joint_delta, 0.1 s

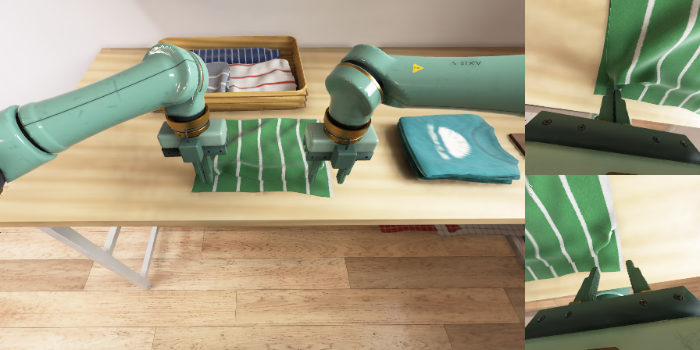R joints 103 34 -101 105 -118 94 -139, 491 -127 818, -5 3 -100, 3 -100 -3, 47. L joints 82 29 -73 96 122 -122 107, 499 115 810, -15 -5 -99, 1 -100 5, 2. Torso joints 213. Base. Head 0 54. Camera 196 1 1236, 58 0 -81, 0 -100 0

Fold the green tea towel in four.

R501551512556477458498508 L500500500499500500499498 B500500500
